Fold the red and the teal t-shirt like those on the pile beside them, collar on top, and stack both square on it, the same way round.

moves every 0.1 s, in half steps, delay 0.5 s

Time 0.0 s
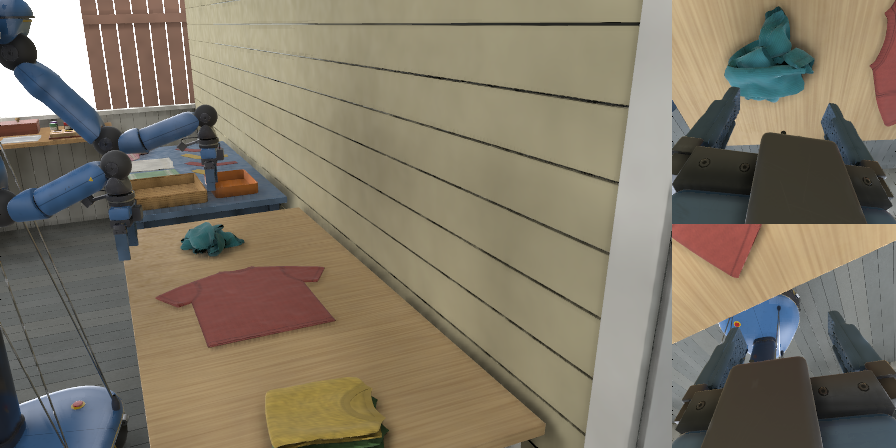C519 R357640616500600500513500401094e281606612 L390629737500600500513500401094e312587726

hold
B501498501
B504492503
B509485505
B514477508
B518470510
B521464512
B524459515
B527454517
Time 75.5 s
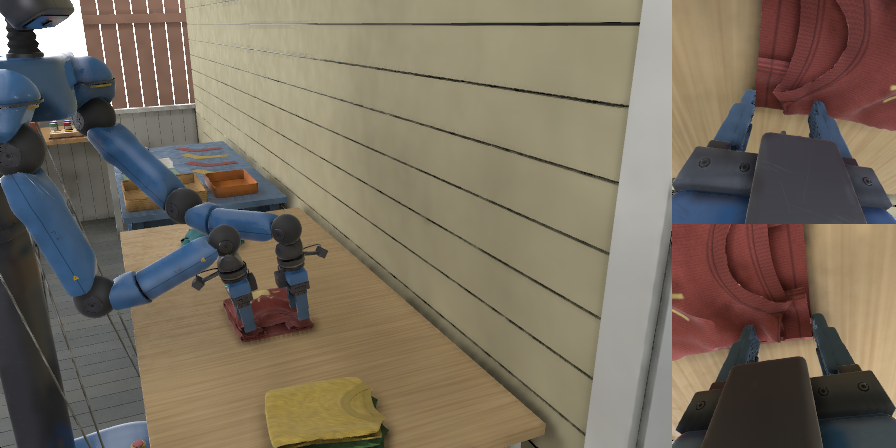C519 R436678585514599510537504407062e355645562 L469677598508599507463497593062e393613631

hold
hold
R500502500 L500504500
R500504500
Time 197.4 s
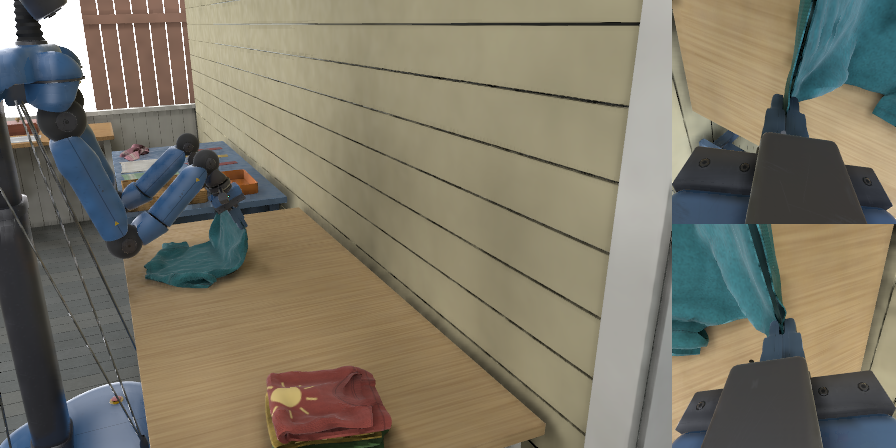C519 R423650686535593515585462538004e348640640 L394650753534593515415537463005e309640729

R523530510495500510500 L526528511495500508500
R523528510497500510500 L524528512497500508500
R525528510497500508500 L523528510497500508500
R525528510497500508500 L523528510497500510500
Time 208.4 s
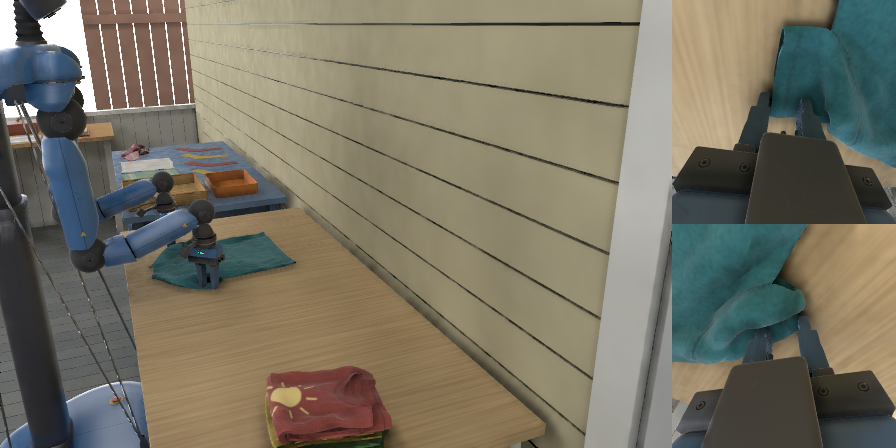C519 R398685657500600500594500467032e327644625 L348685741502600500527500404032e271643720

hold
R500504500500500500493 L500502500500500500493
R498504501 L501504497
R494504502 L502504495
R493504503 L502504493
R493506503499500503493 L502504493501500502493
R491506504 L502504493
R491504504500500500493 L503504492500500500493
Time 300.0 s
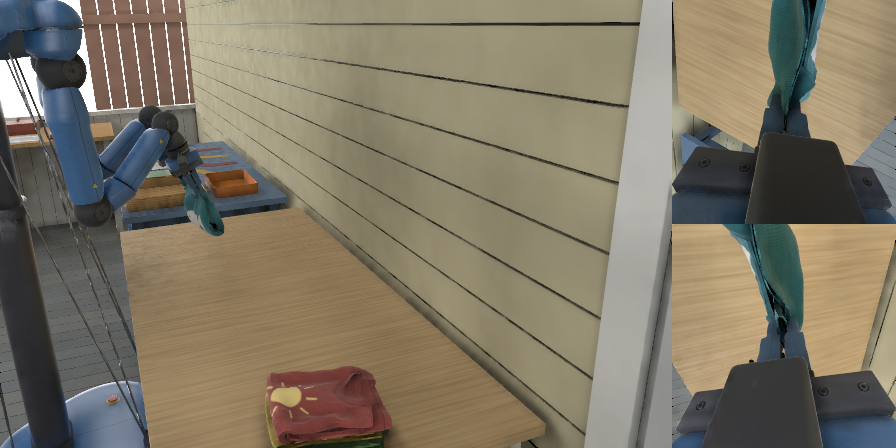C519 R388621693528594521582466545008e332614631 L372621723536593507419535453008e286614722

hold
hold
hold
L500498500
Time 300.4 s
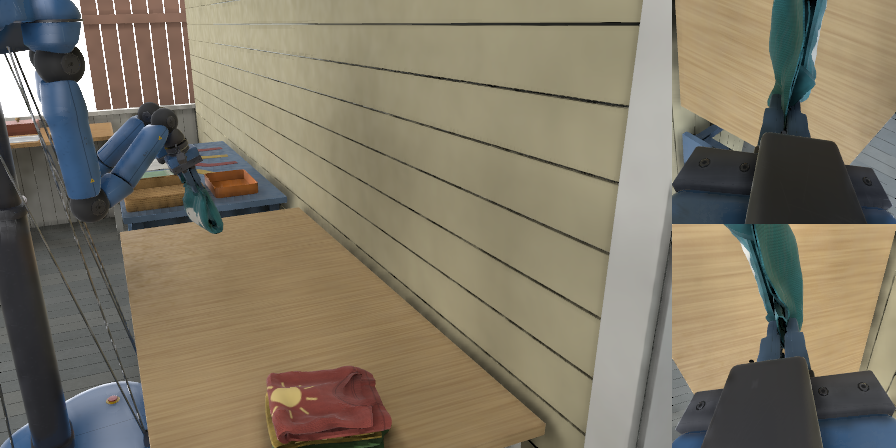C519 R388620693528594521583466545008e331610630 L372620723536593507419535453008e285610722

hold
B500499500
B500494498
B500486494
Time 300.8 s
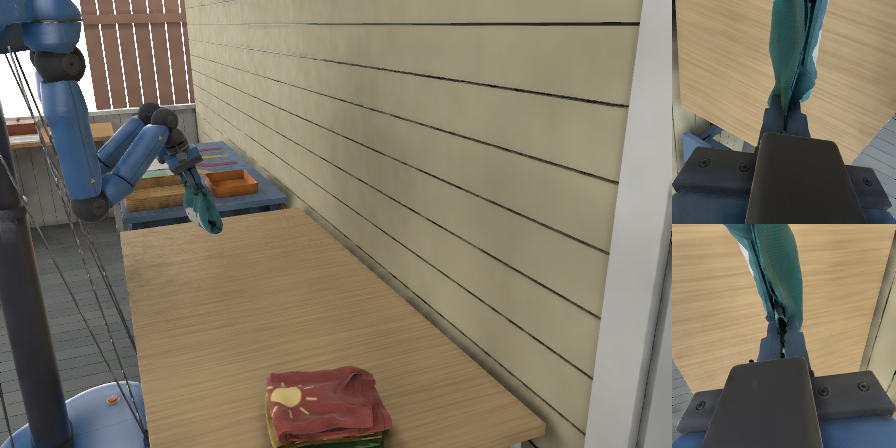C519 R388620693528594521582466545008e331610630 L372619723536593507419535453008e285610722

B500478491
B499471488
B499464485
B499457482
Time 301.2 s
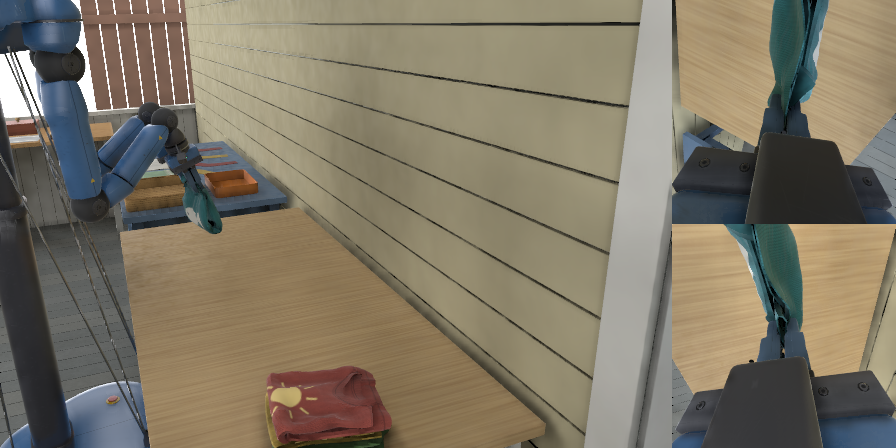C519 R389620693528594521583466545008e331610629 L373619722536593507419535453008e286610722

B499453480
B498450478
B498448477
B499446477
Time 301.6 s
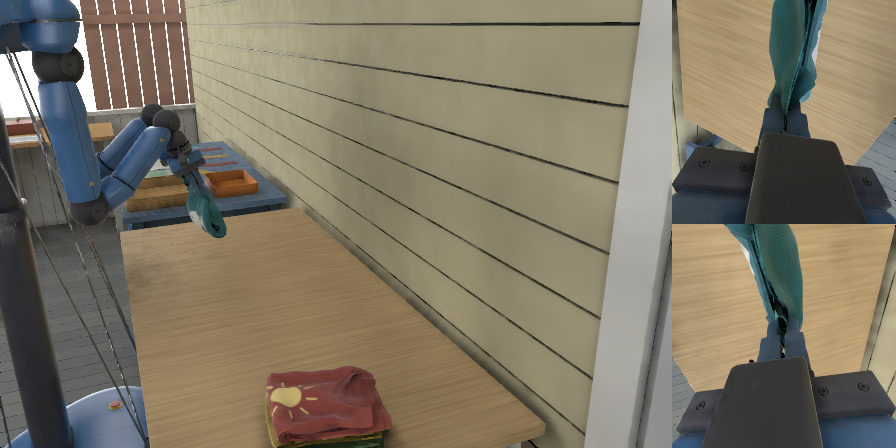C519 R395620678528594520584466542008e335610617 L380619708537593505417535456008e293610710

B499445477
B498445477
B498447477
B499451478
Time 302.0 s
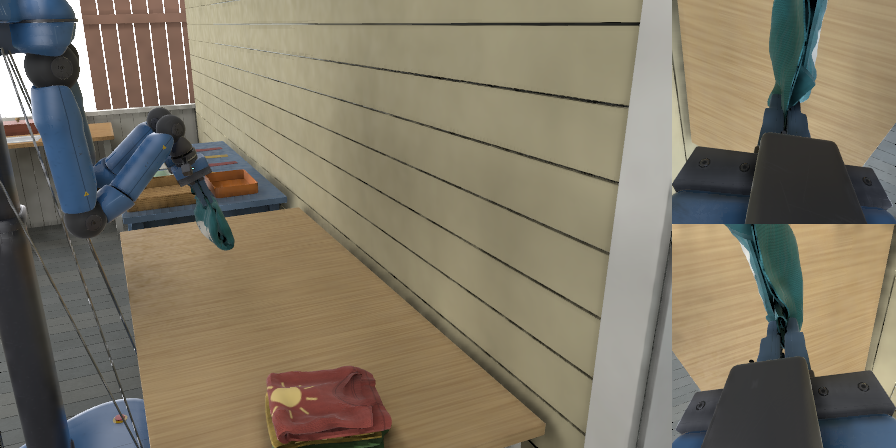C519 R405620650530594518587466536008e341610593 L392619681537593503414535462008e306610689

B499455481
B499460483
B499466485
B499473488
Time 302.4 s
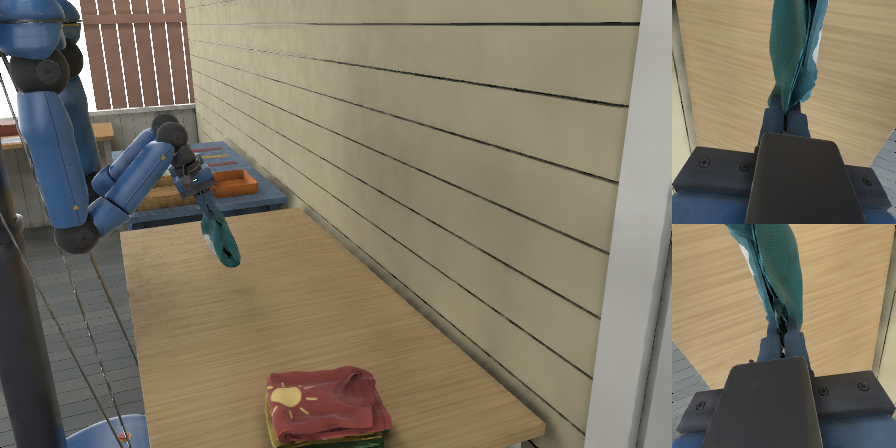C519 R414620618531594516589466530008e346610567 L404619650537593500412535468008e318610666

B500480491
B500488495
B500494498
B501494498
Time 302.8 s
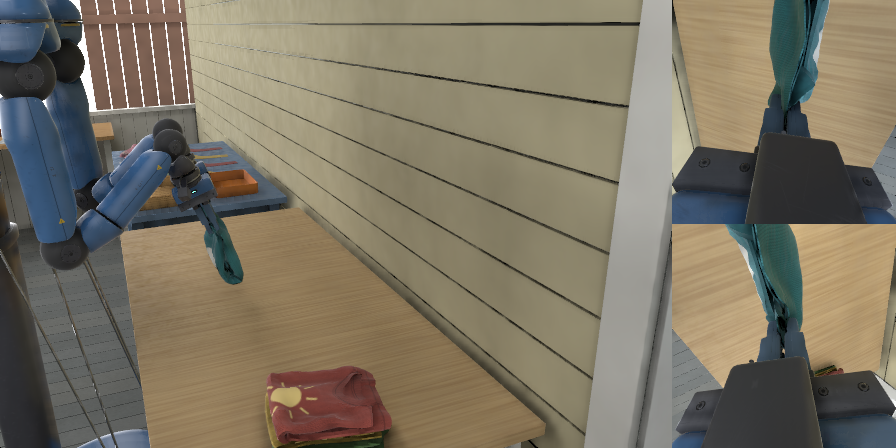C519 R419620595532594514591466525008e349610547 L411619627537593499410535473008e326610647

B504487495
B508476492
B511465489
B513456486
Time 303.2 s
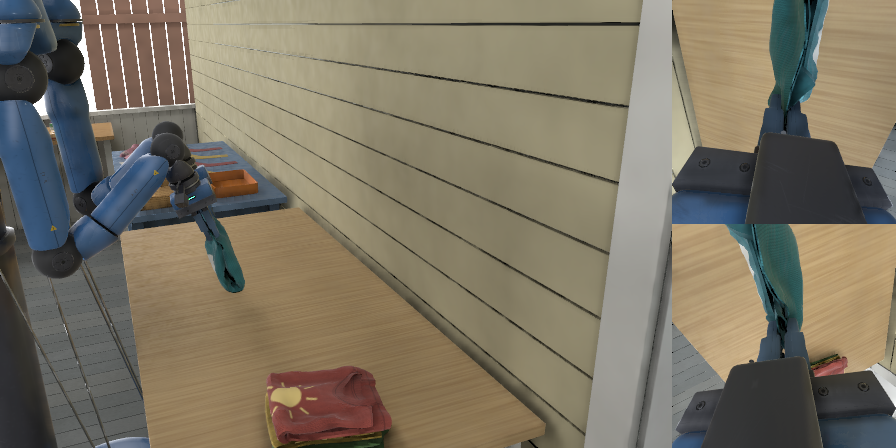C519 R421620586532594514591466523008e349610541 L413619619537593498410535475008e328610641

B514449484
B516444482
B517441481
B517439480
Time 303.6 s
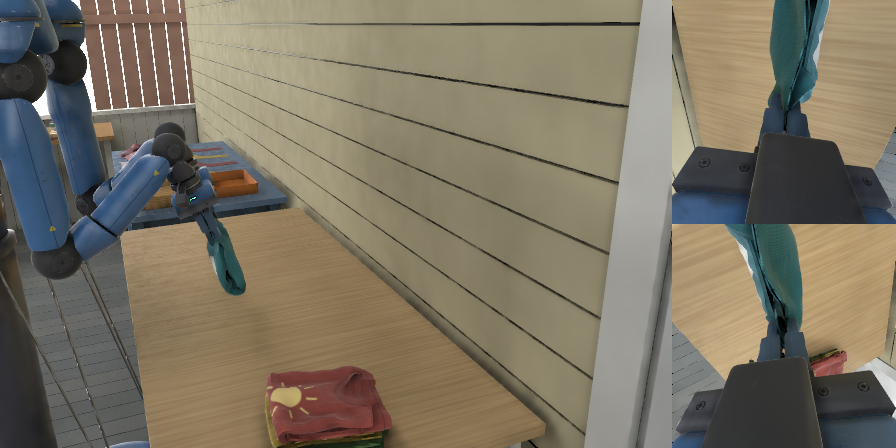C519 R425619578533594512591465521008e353610531 L417619610537593496409535477008e334610632

B517439479
B517439479
B517440480
B516444482
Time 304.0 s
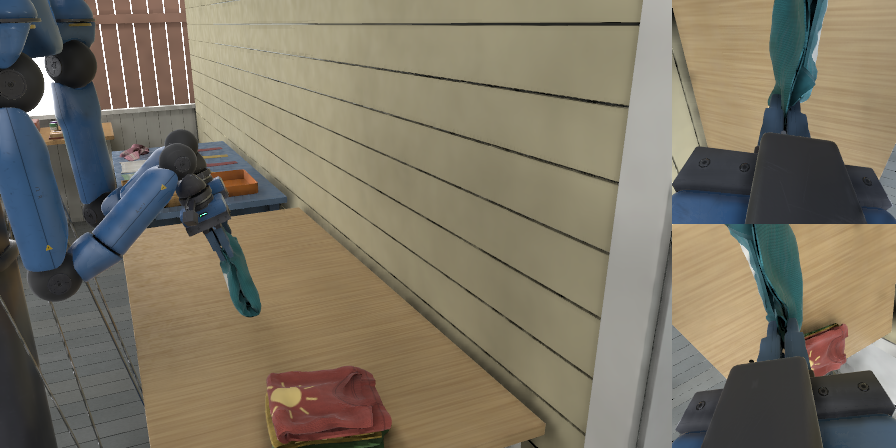C519 R436620551533594511592466517008e360610513 L430619584537593495408535481007e345610615

B515450484
B513457486
B510465488
B507474491
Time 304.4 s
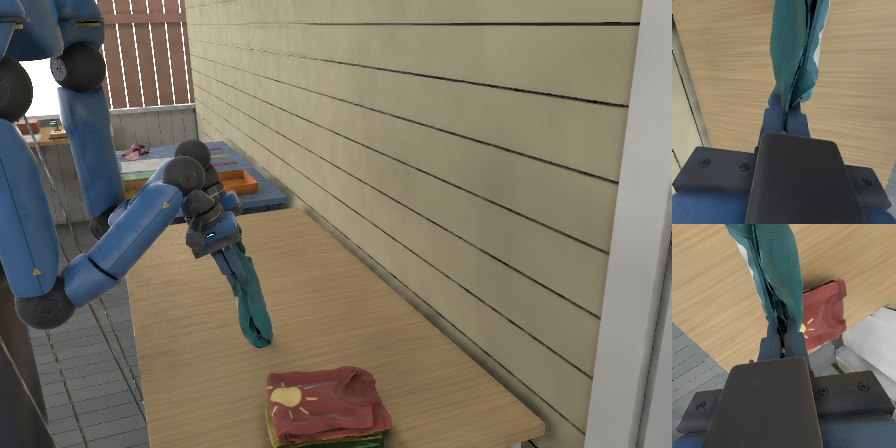C519 R448620514534594509593466510008e370610478 L445619547536593493407535488007e364610581

B505484494
B502494498
hold
hold
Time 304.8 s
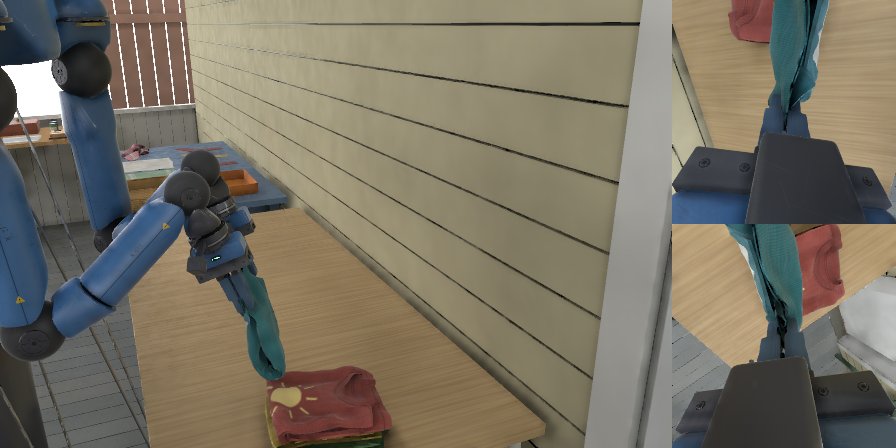C519 R455620489534594508594466506008e376610457 L453619522536593491407535492007e374610560

hold
hold
hold
B500500500
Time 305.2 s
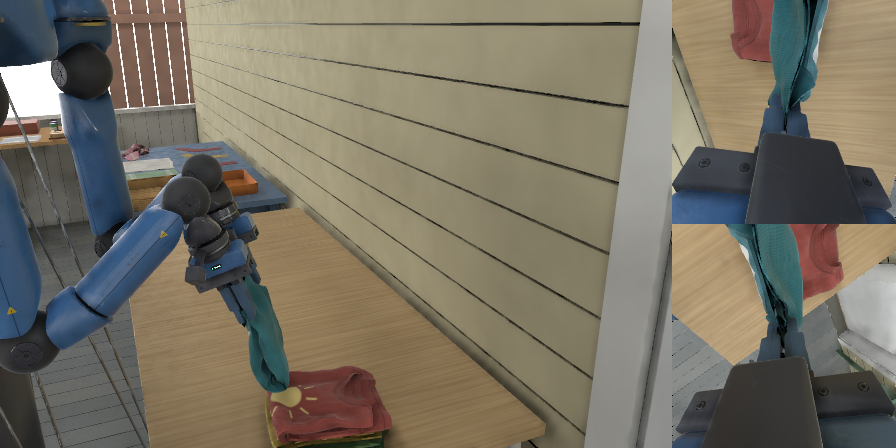C519 R456620484534594507594466505008e376610453 L454619517536593491407535493007e375610556

hold
hold
R501500497500498500500 L499502498501498502500
R506504489501496502500 L499504487501496504500
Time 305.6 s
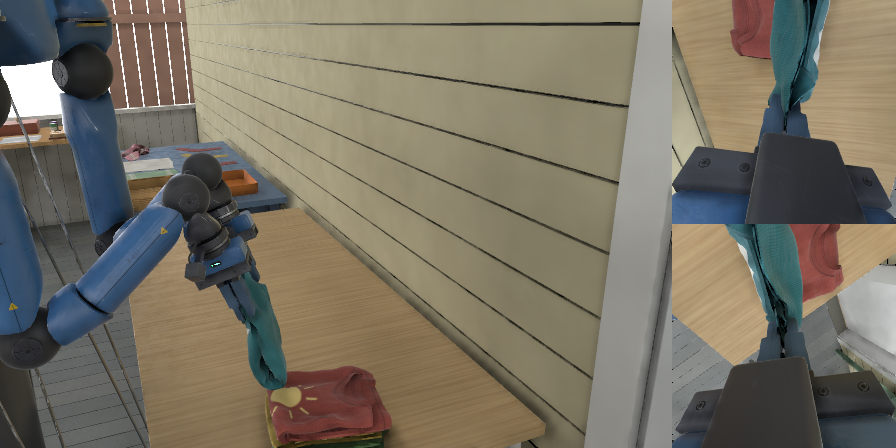C519 R456620485534594507594466505008e376610453 L454619518536593490407535493007e375610556

R511508479502494506500 L502506478502494506500
R515510473503492507500 L504508471500492506500
R516510470501490508500 L504510471501490508500
R515508473500490506500 L504510471501490508500
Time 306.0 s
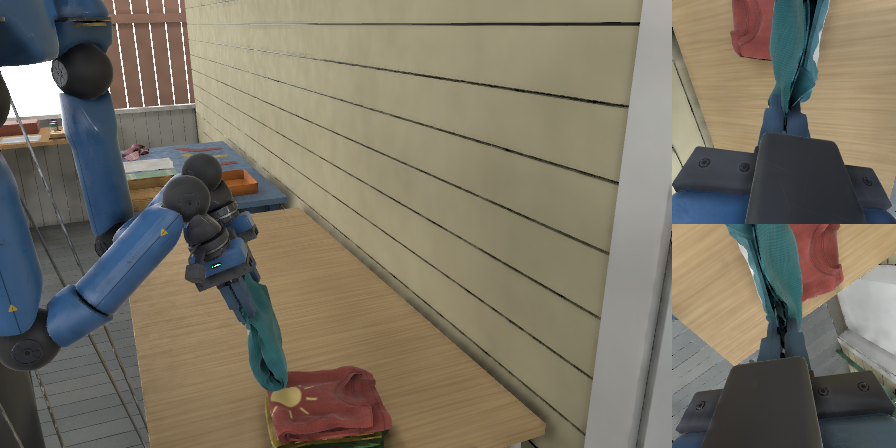C519 R456620485534594507594466506008e376610453 L454620518535593491407535492007e376610556

R514508475500490506500 L502510473501490508500
R514508475500490506500 L501508474500490506500
R512508480502492506500 L500506478500492506500
R509506484501494504500 L501504485501496504500
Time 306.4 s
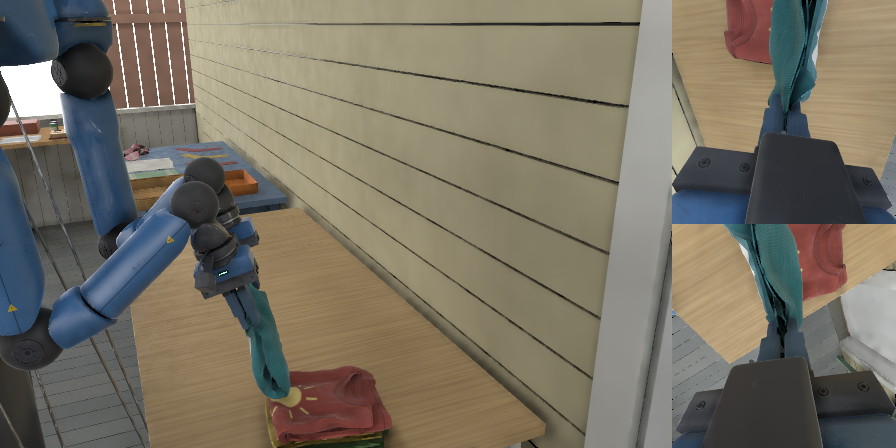C519 R458622480529595510595470511008e378610453 L454621513532595493406531487007e379610554

L501502491501498502500
hold
hold
hold
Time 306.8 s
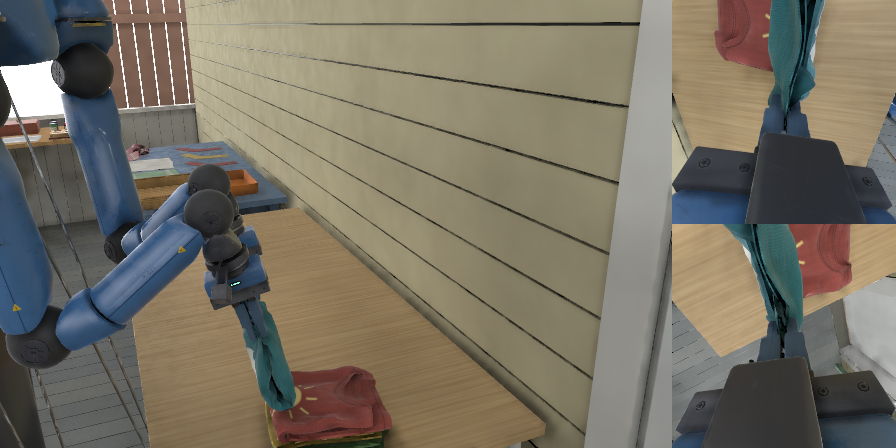C519 R462624474523596514595475519008e382610453 L455624507526596497405525479007e384609549

hold
hold
R499500498501500502500 L500500500
hold
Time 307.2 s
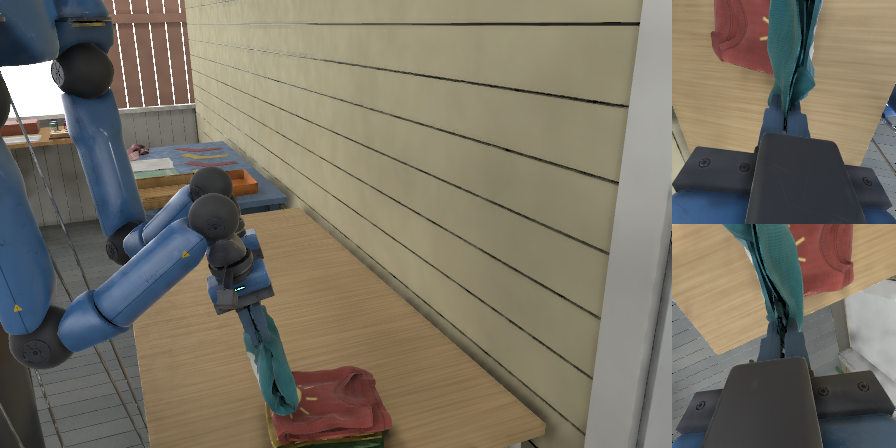C519 R462624473522597514595475520008e383610453 L455624505525597497405524478007e385608548

R500498500
hold
hold
hold
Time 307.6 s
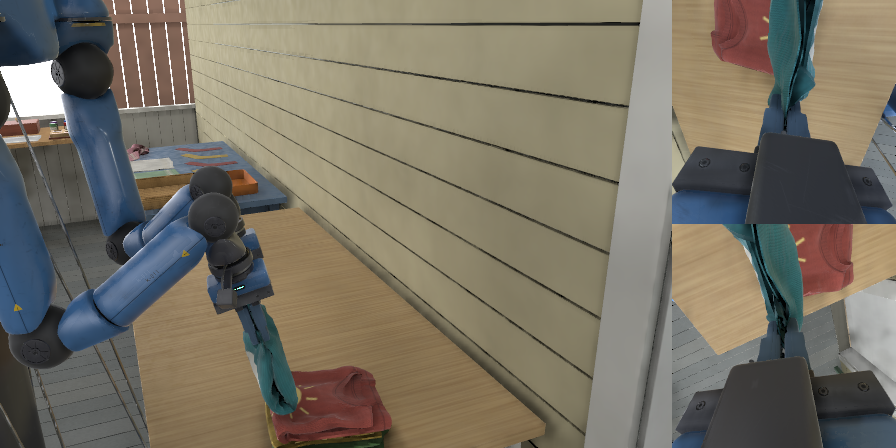C519 R462624473522597514595476520008e383610453 L455624506525597497405524478007e385608548

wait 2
R507504502 L505504502501500502500
R514510503499500503500 L513510506499500503500
R519516505498500505500 L522518507498500505500
R526522507498500505500 L526524507498500505500
R528524506498500507500 L529524508498500507500
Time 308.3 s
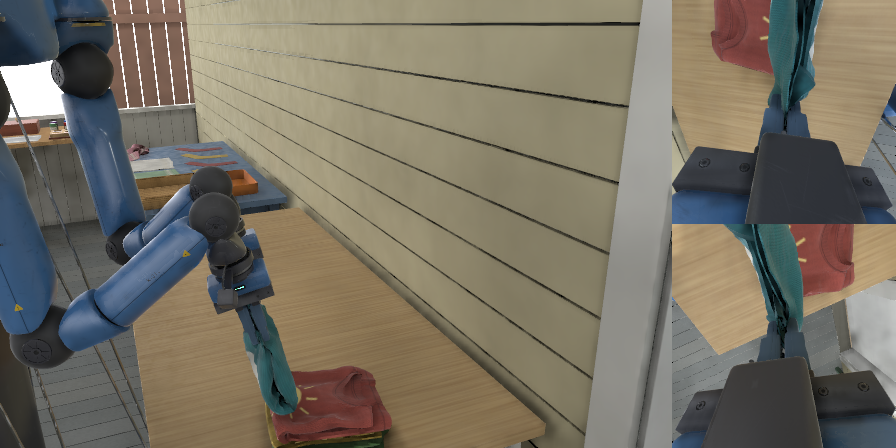C519 R462624473521597514595476520008e383610453 L455624506526597497405524478007e385608548

R528524506497500510500 L526524507499500509500
R528524506497500510500 L526522507499500509500
R526522505499500509500 L526522507497502510500
R526522505499500509500 L526524507497502510500
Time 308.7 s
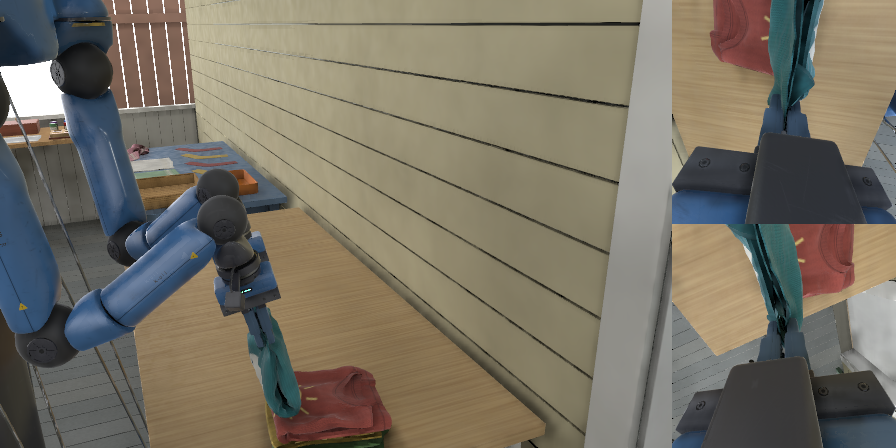C519 R466627474519597513596479520008e387609454 L459627507523597496405521478007e387608548

R528524506497500508500 L528524506498500507500
R526524507497500508500 L528524506498500507500
R526524505497500510500 L526524505497500510500
R526524505497500510500 L524524506498500511497
